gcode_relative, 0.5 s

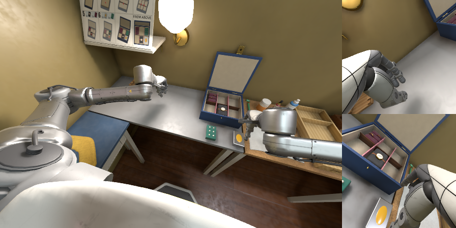R 521 -249 115, 0 -9 -100, 99 -10 1, 68, tips 9 -6 134, 16 108 136, 7 47 80, -11 43 71. L 633 222 134, 10 -2 -99, -99 12 -10, 17, tips 16 -34 134, 26 -67 136, 7 -67 135, -11 -43 71. Base. Camera 128 21 602, 60 18 -78, 28 -96 0

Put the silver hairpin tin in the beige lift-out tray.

T1 G91 G1 X-5.1 Y-22.0 Z-45.1 A4.2 B-1.1 C0.0 S68.0
T2 G91 G1 X0.3 Y-0.3 Z-0.1 A0.0 B0.0 C0.0 S17.4
